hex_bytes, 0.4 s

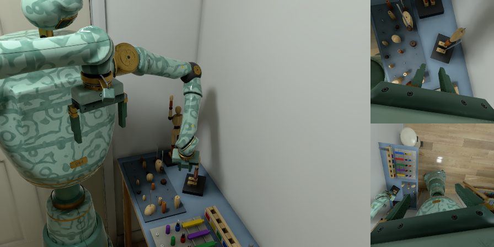R -176 435 671, 0 100 0, -74 0 -67, 110. L 66 894 1108, 3 93 38, 100 0 -7, 33. Base. Camera 1080, 4 51 86, 100 -7 0

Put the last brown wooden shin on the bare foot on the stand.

80080080080080080000041D57E90E9597F94FDB28800800800
